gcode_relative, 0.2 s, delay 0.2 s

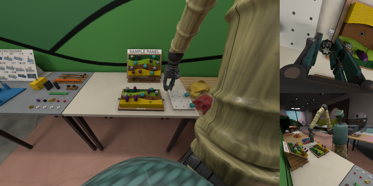R 507 -471 128, 0 -1 -100, 49 87 -1, 28. Base. Head -28 41. Camera 125 -40 535, 67 -35 -66, -47 -88 0

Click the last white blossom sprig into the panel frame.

G91 G1 X4.2 Y36.1 Z-15.8 A0.0 B0.0 C0.0 S18.0
